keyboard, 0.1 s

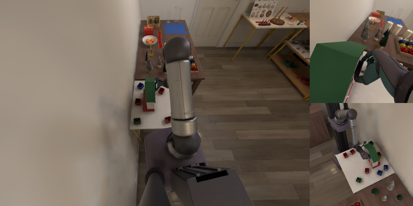R 7 733 586, -47 88 -2, -3 0 100, 32, tips 15 13 124, 15 75 125, 7 45 63, -10 43 56, -22 42 51. Base. Camera 934, 0 87 50, 100 0 0

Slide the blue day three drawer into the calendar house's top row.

> d4 s1 j1 z7 thumb 0 -4 0 index 0 5 0 middle 0 0 2 ring 0 -1 1
